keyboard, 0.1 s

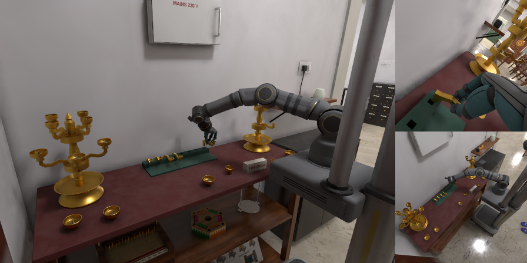R 65 441 1141, -13 97 20, 83 0 55, 4, tips 12 29 105, 21 44 106, 6 46 105. Base. Camera 523, 0 32 95, 100 -1 0

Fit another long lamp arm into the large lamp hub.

> d21 r13 s4 q2 x4
